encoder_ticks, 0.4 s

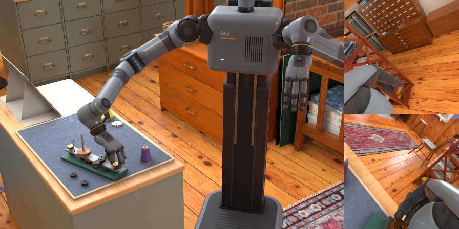R joints 6 59 -10 84 95 -70 -74, 500 -429 70, 0 0 -100, 39 92 0, 21, tips 18 28 124, 25 65 125, 6 65 124, -13 42 57. L joints 44 64 -19 128 59 -98 53, 564 218 442, 0 1 -100, -100 1 0, 96, tips 17 13 122, 29 -106 123, 6 -107 125, -18 -107 121. Torso joints 718. Base. Camera 1977 252 1094, -85 -26 -45, -27 96 -3
2117,2721,1933,3006,3134,1252,1211,21,18,28,124,25,65,125,6,65,124,-13,42,57,2551,2781,1837,3500,2724,929,2648,96,17,13,122,29,-106,123,6,-107,125,-18,-107,121,718,0,0,2048

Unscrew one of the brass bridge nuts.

1921,2663,1998,3226,2734,1511,1888,25,18,26,124,25,68,125,6,68,124,-13,41,57,2549,2781,1835,3498,2722,932,2647,96,17,13,122,29,-106,123,6,-107,125,-18,-107,121,719,0,0,2048
